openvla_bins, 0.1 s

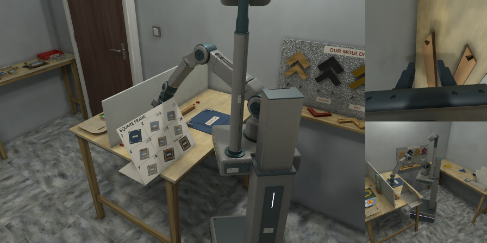R -167 -25 1854, -41 76 51, 83 54 -14, 42. Base. Camera 972, -4 -87 -50

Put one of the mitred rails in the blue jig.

118 139 116 114 132 119 102 128 128 128
